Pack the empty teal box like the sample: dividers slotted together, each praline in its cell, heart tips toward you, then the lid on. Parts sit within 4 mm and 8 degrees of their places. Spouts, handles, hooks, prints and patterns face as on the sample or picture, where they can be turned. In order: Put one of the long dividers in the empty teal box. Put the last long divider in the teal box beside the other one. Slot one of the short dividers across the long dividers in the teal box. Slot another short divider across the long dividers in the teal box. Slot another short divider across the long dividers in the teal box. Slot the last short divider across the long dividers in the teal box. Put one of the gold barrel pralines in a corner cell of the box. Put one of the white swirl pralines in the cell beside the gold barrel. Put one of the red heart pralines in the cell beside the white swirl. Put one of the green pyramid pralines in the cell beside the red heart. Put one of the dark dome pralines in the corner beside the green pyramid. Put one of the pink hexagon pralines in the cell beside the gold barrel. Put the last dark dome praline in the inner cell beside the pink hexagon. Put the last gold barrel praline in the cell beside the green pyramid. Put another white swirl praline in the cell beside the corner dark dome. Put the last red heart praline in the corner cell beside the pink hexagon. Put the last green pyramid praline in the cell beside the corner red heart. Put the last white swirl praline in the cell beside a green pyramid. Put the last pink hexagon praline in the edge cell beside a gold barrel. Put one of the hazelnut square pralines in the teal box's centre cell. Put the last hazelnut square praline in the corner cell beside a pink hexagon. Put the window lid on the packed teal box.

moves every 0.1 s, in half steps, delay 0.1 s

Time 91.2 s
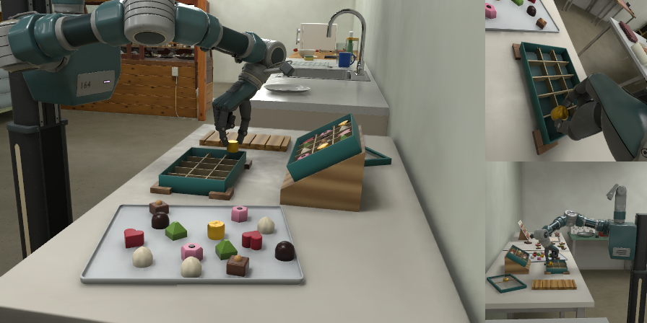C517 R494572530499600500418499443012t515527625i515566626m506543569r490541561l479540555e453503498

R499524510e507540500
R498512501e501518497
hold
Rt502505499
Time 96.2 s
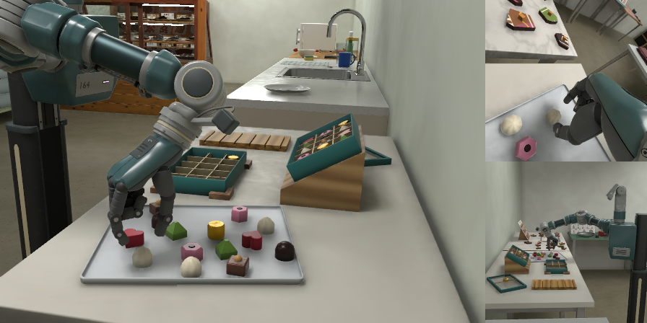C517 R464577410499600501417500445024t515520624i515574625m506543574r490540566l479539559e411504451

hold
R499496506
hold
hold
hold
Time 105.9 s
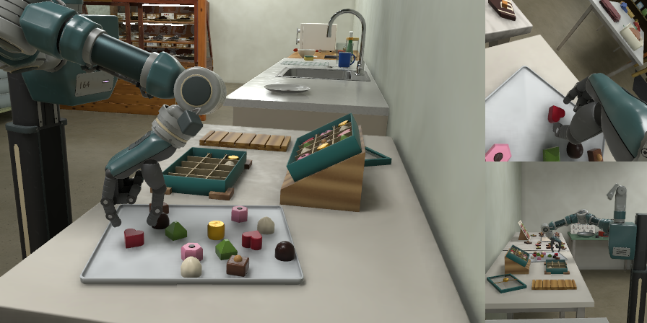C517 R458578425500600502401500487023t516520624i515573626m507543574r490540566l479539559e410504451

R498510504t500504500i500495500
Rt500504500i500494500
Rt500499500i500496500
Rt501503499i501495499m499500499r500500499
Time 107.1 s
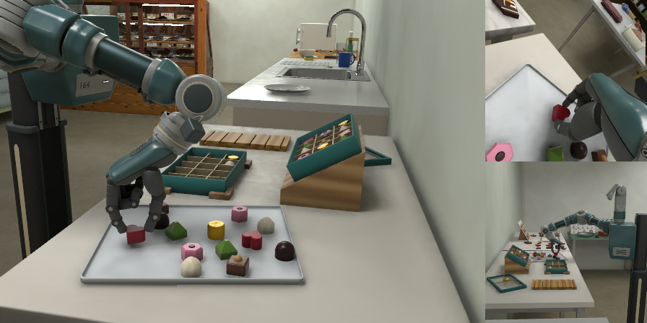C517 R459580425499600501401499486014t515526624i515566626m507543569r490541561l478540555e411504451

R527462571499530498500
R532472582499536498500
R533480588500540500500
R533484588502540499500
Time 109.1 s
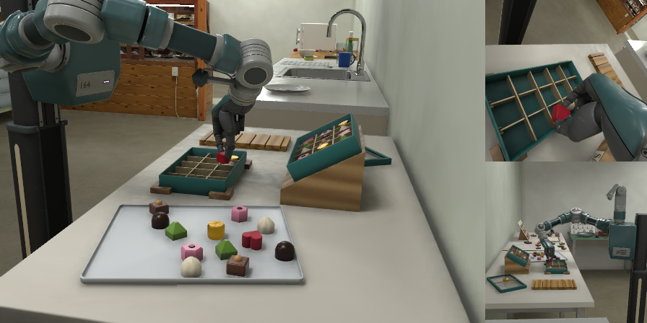C517 R490572505500600501458500591014t515526624i515566626m507543569r490541561l478540555e430500465

R502520506
hold
hold
hold
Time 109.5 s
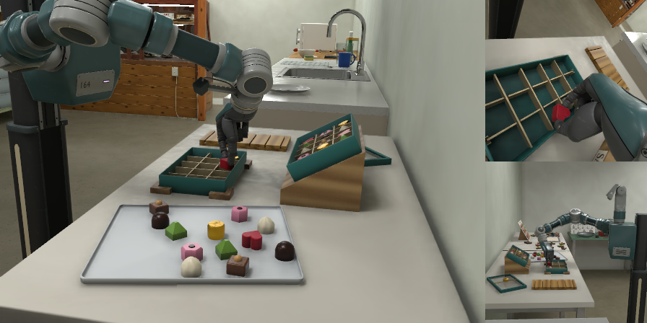C517 R492576509500600501464499593014t515526624i515566626m507543569r490541561l478540555e432501466

R498508504500496500500t500503500i501496499
R497516507500494500500t500501500i500499500
R497516507t500499500i500501500
R499506503500498500500i500502500
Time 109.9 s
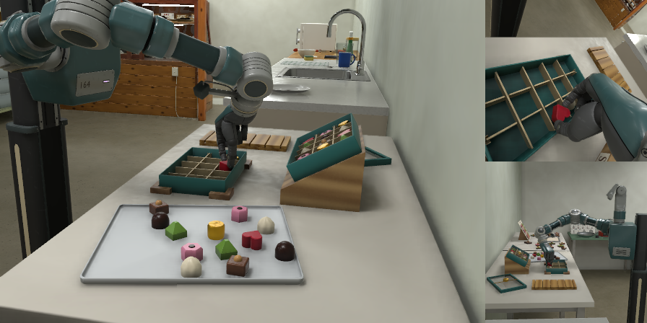C517 R492578510500600501462499592015t515525625i515566626m507543569r490541561l478540555e432502466

R499496503t500498500i500502500
R499486503t500497500i500502500
R498476501t500495500i500503500
R496470498500496500500t500497500i500504500m500500501r500500501l500500501
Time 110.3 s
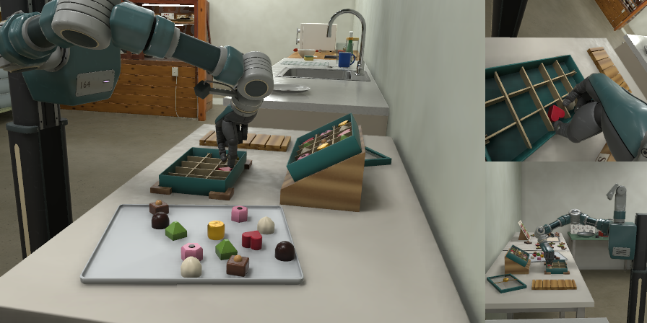C517 R492578510500600501461499592017t515523624i515568626m507543569r490541561l478540555e432502466

R494468483500486500500t499500500m500500502r500500502l501499502
R491474468500476500500t500502500i500501499m500500504r500499503l501499503
R488480455498468501500m500500504r500500502l501499503
R486486449498464501500r500500502l500500502
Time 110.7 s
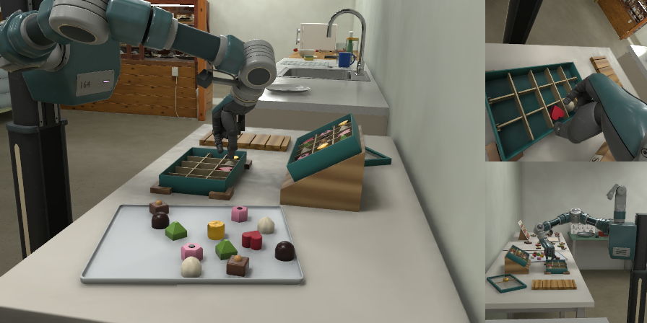C517 R491571505500600501451499587020t515522624i515572625m507543572r490540564l479539558e431500466

R486488445498462501500r500500502
R484492446498460501500l500500501
R484494446498460501500i500499500m500500501
R484494446498460501500
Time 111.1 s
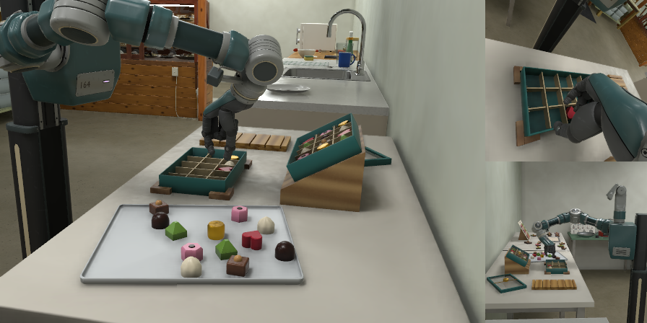C517 R488569493500600501429499570020t515523624i515572625m507543573r490540566l479539559e432501466

R486494445498460501500
R486496445500460500500
R486498445498462501500e502500503
R484498446498462501500e502496503
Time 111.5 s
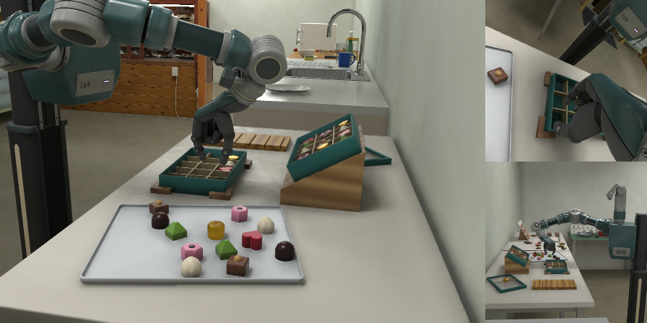C517 R485569483500600501414499551019t515523624i515571625m507543574r490540566l479539559e432502466

R485496448498460501500
R484498446498460501500
R484500446498462501500
R484500446500462500500
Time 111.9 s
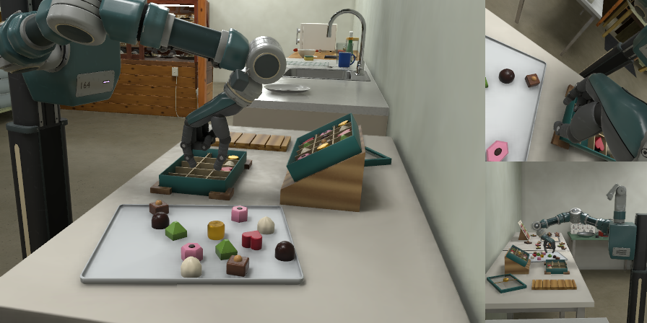C517 R482569469499600501402499522019t515523624i515571625m507543574r490540566l479539559e431501466

R487500447500460500500
R486502445498460501500
R484502446498460501500
R484504446498460501500
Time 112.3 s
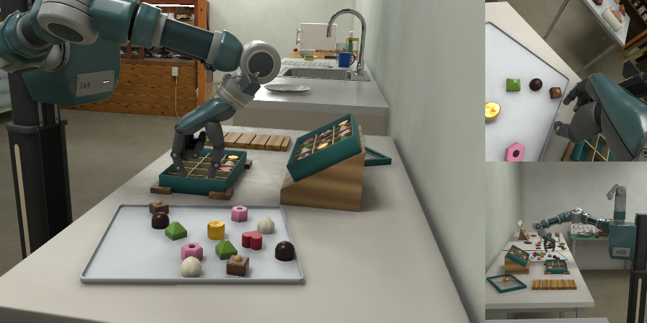C517 R479569457499600501400499494019t515523624i515571625m507543574r490540566l479539559e428500464

R484504446499460498500
R485506448499462498500
R484506446498462501500
R487508447498462501500
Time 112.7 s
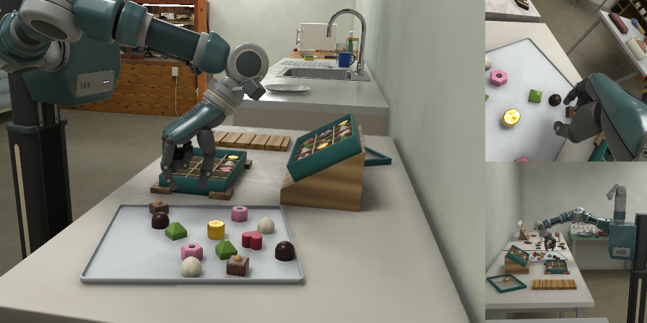C517 R477570447499600501405500469019t515523624i515571625m507543574r490540566l479539559e423499460

R487512451500464500500e477496486
R486514457500468500500
R488518467498474501500
R493518478497482499500
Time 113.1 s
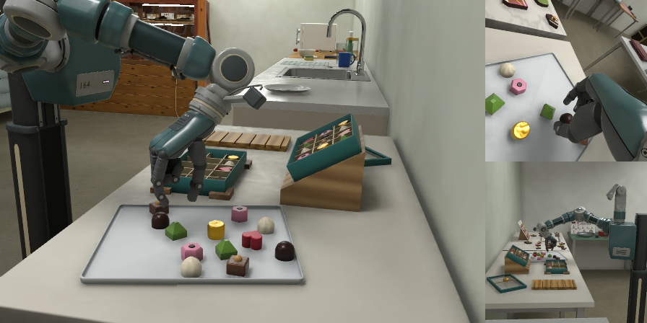C517 R474573435499600501417499444019t515523624i515571625m507543574r490540566l479539559e419498457

R496514491
R499504498500498500500
R499498503500500500500
hold
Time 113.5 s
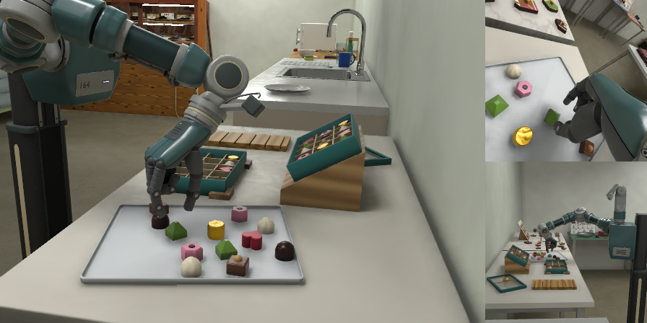C517 R473576433499600500420499439019t515523624i515571625m507543574r490540566l479539559e417499456

R498502504t500503500i500498500
R499516503t500505500i500496500
R499532503502500499500t500505500
R499532503t500504500i500496500
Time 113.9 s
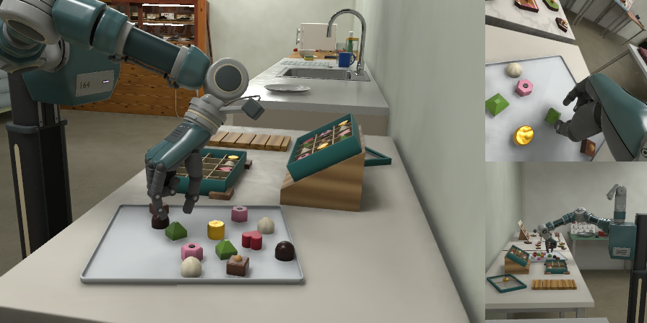C517 R473578433499600500420499440015t515526624i515569625m507543574r490540566l479539559e417500456

R499522503t500504500i500496500
Rt500504500i500496500
R498502504t500504500i500496500
Rt499504500i500496500
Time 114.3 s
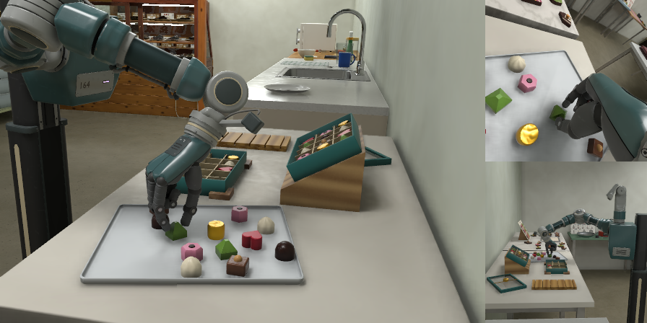C517 R473582433499600501420500440008t515531624i515564625m507543574r490540566l479539559e418502455

Rt499504500i500496500
R499498503t500504500i501495500
Rt500502499i500498499
Rt501504498i501496498m500500498r500500498l500500498
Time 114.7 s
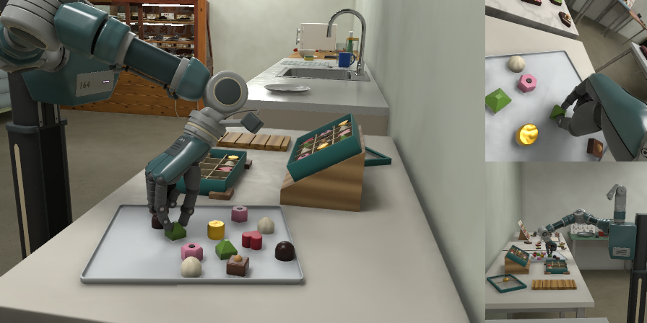C517 R473582433499600501420500440003t515534625i516561626m507543574r490540566l479539559e418502455

Rm500500497r500500497
Rt501506499i501495499m500500497r500500497l501500497
Rt500505499m500500497r500500497
R499492503m500500497r500501498l500501498
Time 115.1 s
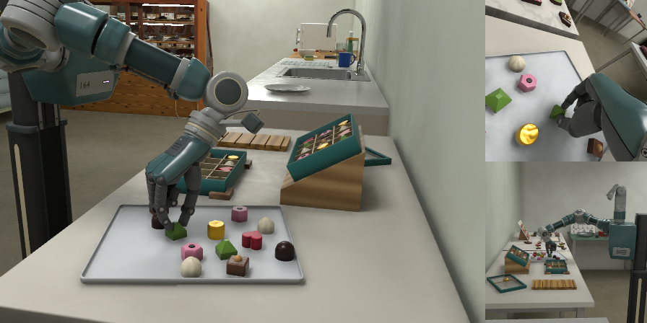C517 R473582433499600501420500440002t515535624i516560625m507543571r490540563l479539557e418502455

R499488503
R499490503
hold
hold
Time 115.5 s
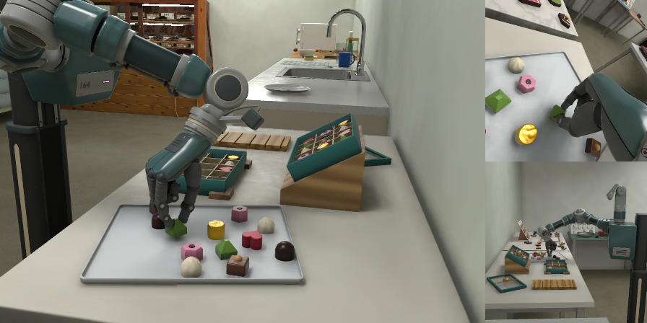C517 R473581433499600501420500439002t515535624i516560625m507543569r490541561l478540555e418502455

R498486504
R500472507500498500500
R505462526500492500500
R511460550500484500500
R517462577500476500500
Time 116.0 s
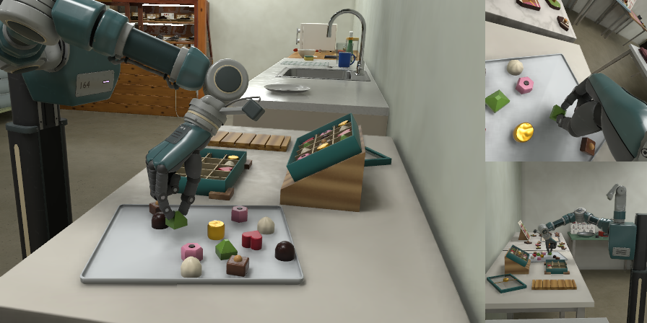C517 R474577435499600501422500438002t515535624i516560625m507543569r490541561l478540555e417499456

R522468593500472500500
R523478602498470501500e521472525
R524484604500468500500e527476528
R523490606500468500500e531480530
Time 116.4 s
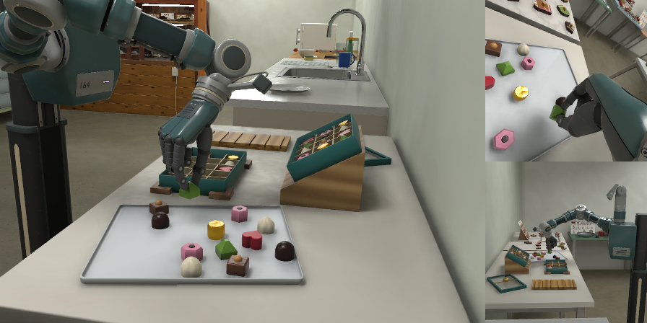C517 R478570452499600500435500424002t515535624i516560625m507543569r490541561l478540555e419493459

R525492605500468500500
R523496606500468500500
R523500606500468500500t501505499i500496499r500500499
R523506606501468502500
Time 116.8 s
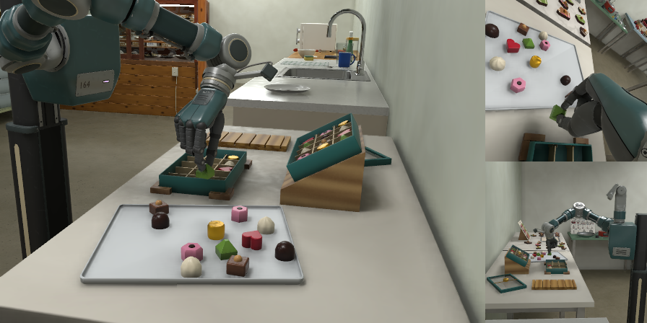C517 R482569471499600500452499412002t515535624i516560625m507543569r490541561l478540555e426490466

R523510602501468502500
R520518590502472499500
R515524571502478499500
R508528542500486500500e524510523
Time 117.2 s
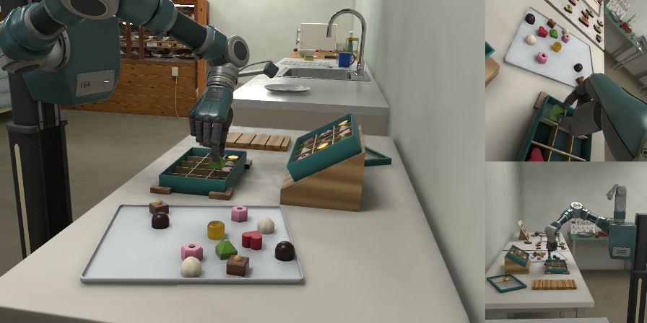C517 R488571494499600500475499403002t515535624i516560625m507543569r490541560l478540555e434490474

R502528518
R500516504
hold
hold
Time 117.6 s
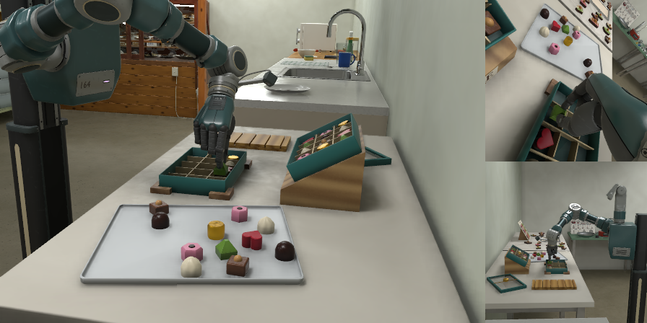C517 R489576499499600500481499402002t515535624i516560625m507543569r490541560l478540555e438492477

hold
R499516503502502499500t500502499i500498499
R499532503t500501500i500499500
R498530501502502499500t500499500i500501500
R499512503t500498500i500502500
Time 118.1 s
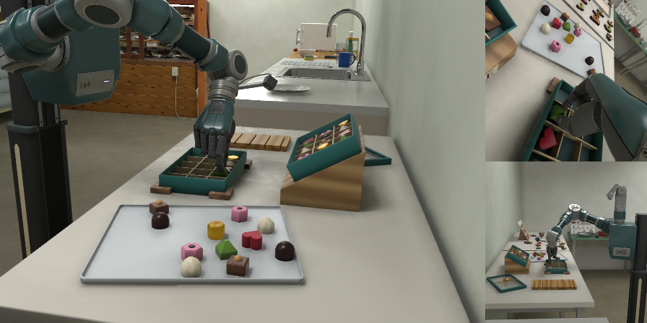C517 R489578499499600500480500402002t515535624i515561625m507543569r490541560l478540555e439494477

R498496504t500495500i500504500m500500501r500500501l500500501
R498486504t500490500i499509500m500500502r500500502l500500502
R498476501t500486500i499513500m500499503
R501472497m499500502r500500502l500500502
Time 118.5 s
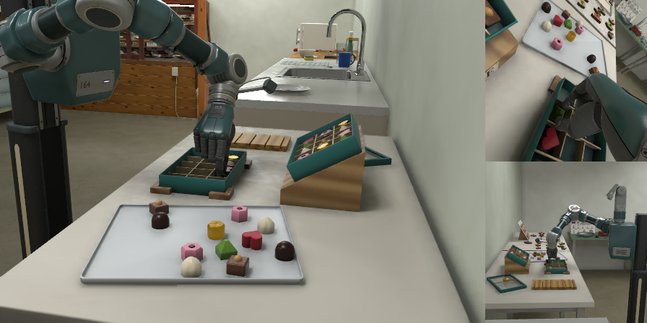C517 R489580499500600501479501402010t515529624i515565625m507543570r490541562l478540556e439494477

R508468476500496500500t500493500i500506500m499500502r500500502
R517468449498490501500m500501503r500500502
R526472422498484501500r500500502l501500501
R531478408500482500500
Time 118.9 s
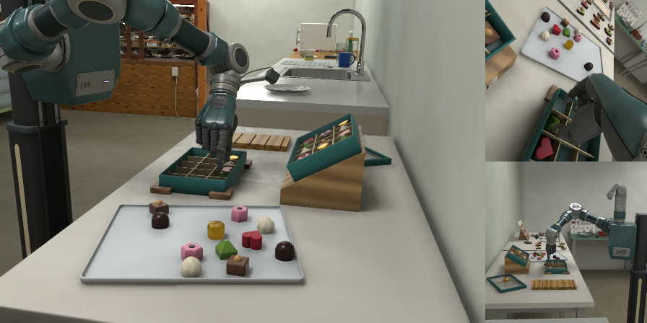C517 R490575496499600501481501402026t515519624i515575625m506543572r490541564l478540558e435491474

R533486400499482498500r500500501l500499501
R533490400499482498500l500499501
R533492400499480498500
R533494400500480500500
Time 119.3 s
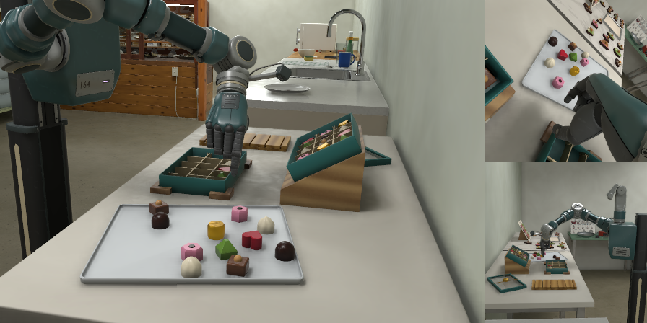C517 R497571476499600501494501400027t515518624i515576625m507544574r490541565l478540559e429492467

R534498402497480499500
R534500402497480499500e486536475
R533500400499482498500
R532504398499482498500
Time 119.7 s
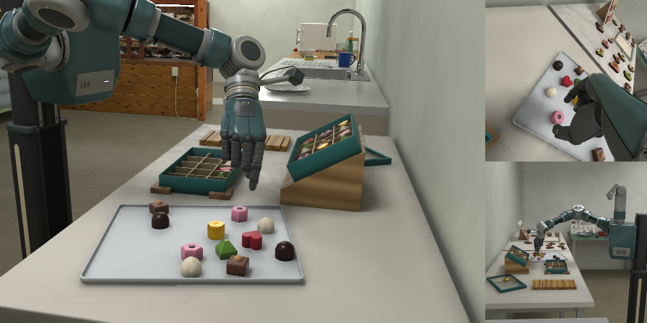C517 R505570452499600500510501400027t515518624i515576625m507544574r490541566l478539560e425496462

R533506400499480498500
R534508405499480498500
R531512411499482498500
R527518423499484498500
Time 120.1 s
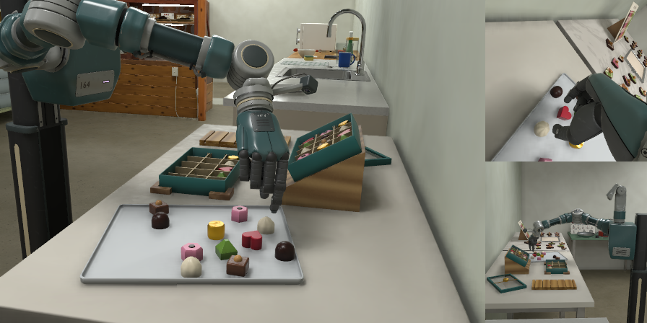C517 R511572433499600501521501402027t515518624i515576625m507544574r490541566l478539560e425503460

R520522446499488498500
R514520467499494498500
R507512488
hold
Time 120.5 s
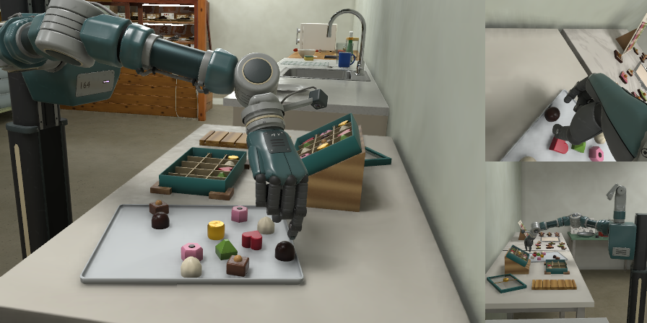C517 R516576418499600501531501405027t515518624i515576625m507544574r490541566l478539560e428510461

R499500506
hold
R499502503t500503500i500497500
R499516503t500505500i500495500
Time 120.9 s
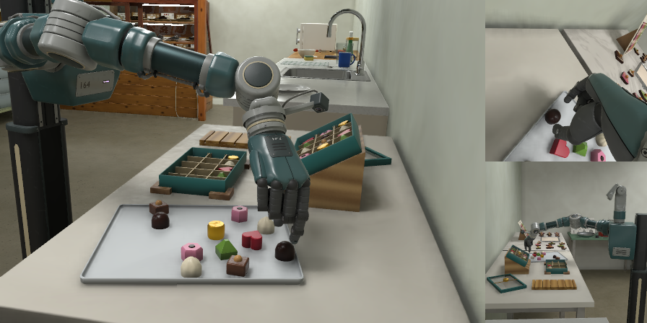C517 R516577417499600501531501405027t515518624i515576625m507544574r490541566l478539560e429511461

R499530506500498500500t500505500i500495500
R499532506t500505500i500495500
R498520504t500504500i500495500
R498510504t500504500i500495500
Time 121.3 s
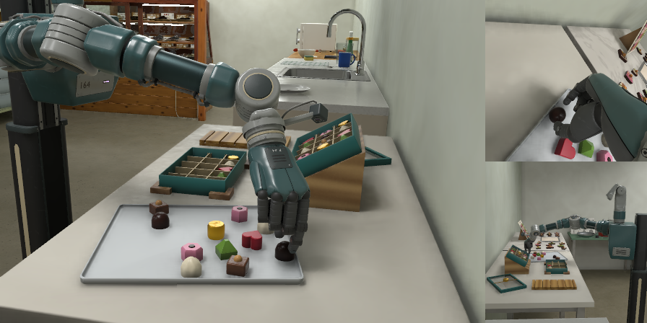C517 R517582417499600501532501405019t515523625i515570625m507544574r490541566l478539560e429513461

Rt500505500i500495500
Rt500505500i500495500
Rt500501500i500498500
Rt500504499i501495499m500500498r500500499l501500499
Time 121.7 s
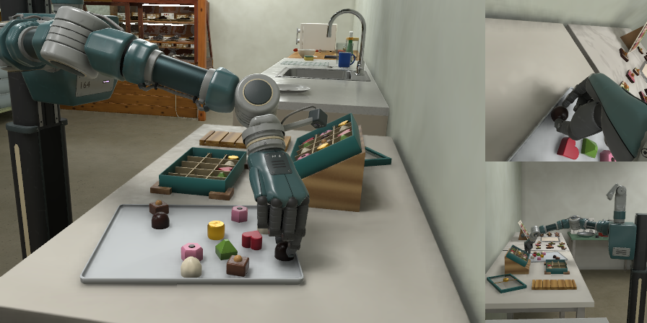C517 R517583417499600501532501405012t515527625i515566626m507544574r490541566l478539560e429514461

Rm500500497r500500497l501500497
Rt500507498i501494498m500500497
R499496503t500506499m500500497r500500497l500500498
R499486503m500500497l500501498
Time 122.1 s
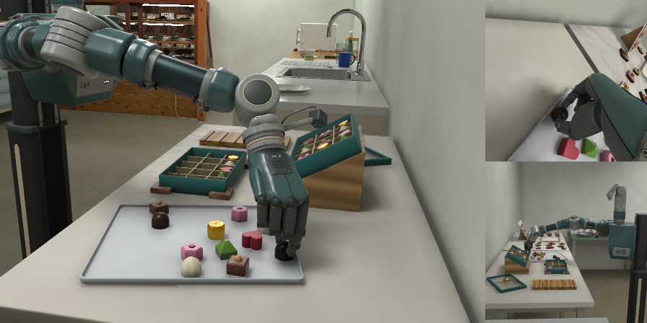C517 R517583417499600501532501405011t515528624i516564625m507544571r490541563l479539557e429514461

R497474507
R490460521
R481454541500496500500
R473456565500492500500
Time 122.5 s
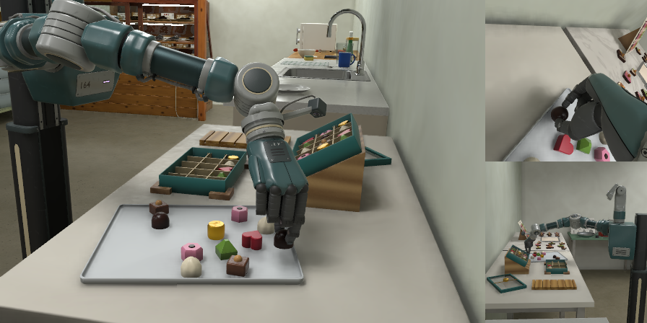C517 R516579419500600501532501405011t515528625i516564625m507544569r490541561l479540555e428511461

R463464583500490500500
R459474595500490500500
R458482601500490500500
R458488601501490502500
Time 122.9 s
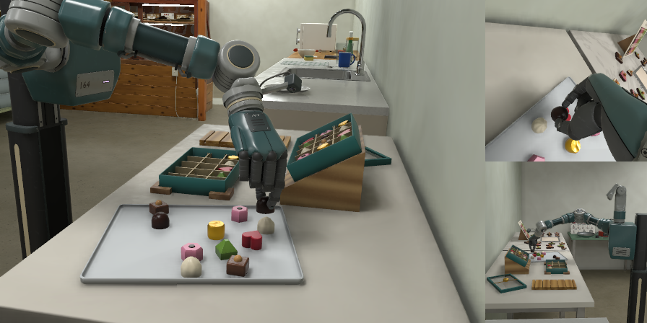C517 R509571436500600500539500408011t515528625i516564625m507544569r490541561l479540555e419502456

R460492600501490502500e479472497
R460494600501490502500
R458496601501488502500
R458498601501488502500t502506498i500495499m500500499r499501499
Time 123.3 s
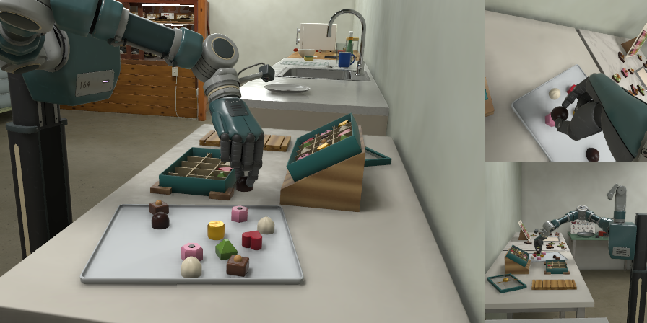C517 R501570454500600500544500410011t515528625i516564625m507544569r490541561l479540555e413495455

R458502601501490502500
R460506600500490500500
R462512596500490500500
R466518584501490502500
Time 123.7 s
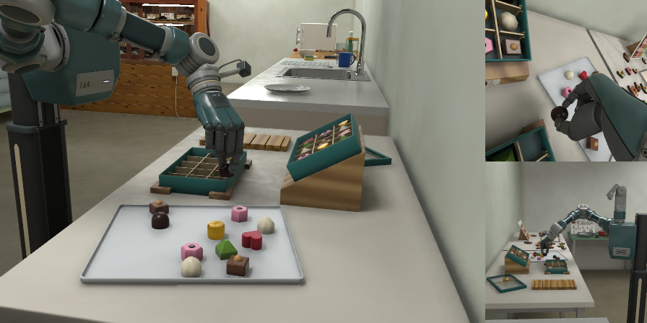C517 R492570476500600499552500415011t516528624i515565625m507544568r490541561l479540555e413493455

R472524568501492502500t500505499e520500513
R482528542
R491526520
R497518507
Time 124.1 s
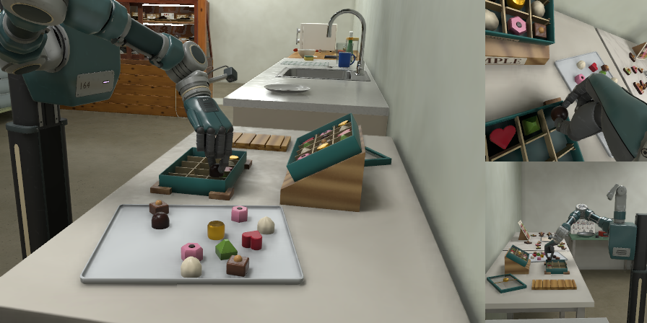C517 R487575488500600500556500417011t516528624i515565625m507544568r490541561l479540555e417493458

hold
hold
hold
R498508501t500503500i501497500
R497518499t500501500i500499500
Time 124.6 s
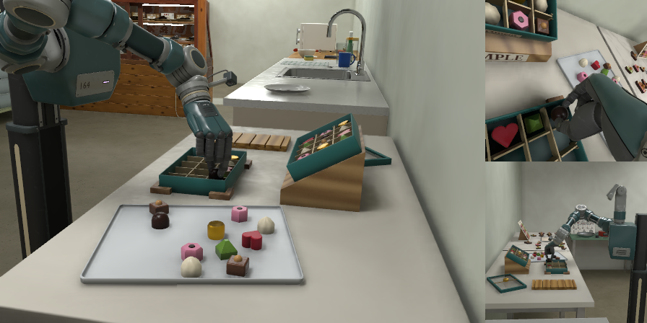C517 R487577488499600500556500417011t516528624i515565625m507544568r490541561l479540555e417494458

R497518499t500499500i500501500
Rt500498500i500502500
R499494503t500498500i500502500
R499486503t500497500i500503500
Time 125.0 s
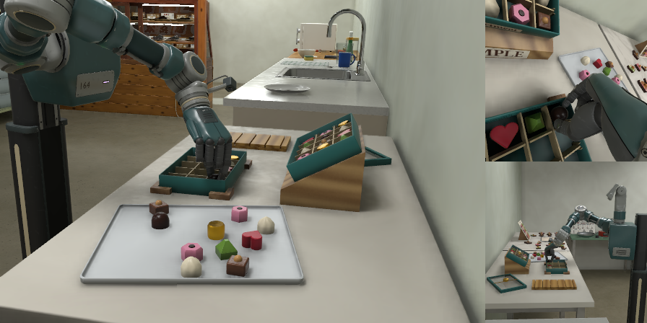C517 R487580488499600500556500417014t516526625i515566626m507544568r490541561l479540555e418496458

R499476503t500493500i500507500m500500502r500500502l500500502
R498470497t500494500m500499503
R498466475500496500500m499500505r500500502
R497468447500490500500r500500502l500500502
